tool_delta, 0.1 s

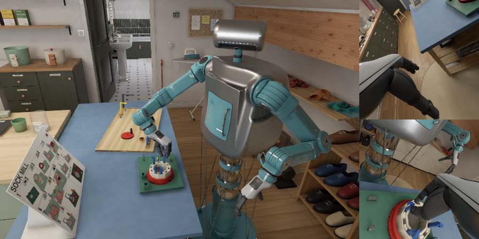R -65 679 945, 3 100 0, 89 -2 -46, 4, tips 15 33 124, 16 60 126, 7 45 63. L 281 704 661, 12 99 9, 88 -14 46, 96, tips 15 12 123, 21 -106 124, 4 -106 125. Base. Camera 794, 1 45 89, 100 -1 0

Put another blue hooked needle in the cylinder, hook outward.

R505495475500500505505t501496500i500505499m500500504
